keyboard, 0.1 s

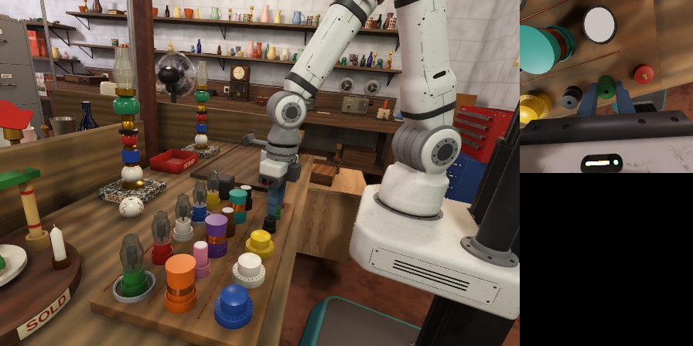R 61 287 560, 1 100 0, 46 -1 89, 26. Camera 340, 3 35 94, 100 -9 0

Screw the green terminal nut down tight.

> e11 x26
